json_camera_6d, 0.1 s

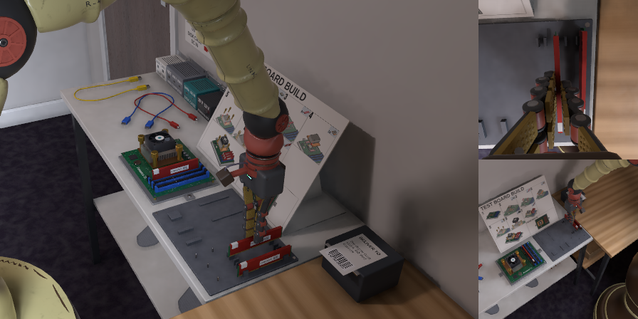R 36 152 1159, -4 84 55, 51 49 -71, 5. Camera 830, 4 -83 -55
{"arm": {"position": [0.036, 0.152, 1.159], "rotation": [0.860, -0.248, 0.446, 0.509, 0.491, -0.707], "gripper": 0.005}}

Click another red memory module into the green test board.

{"arm": {"position": [0.020, 0.133, 1.177], "rotation": [0.860, -0.247, 0.448, 0.509, 0.490, -0.708], "gripper": 0.000}}
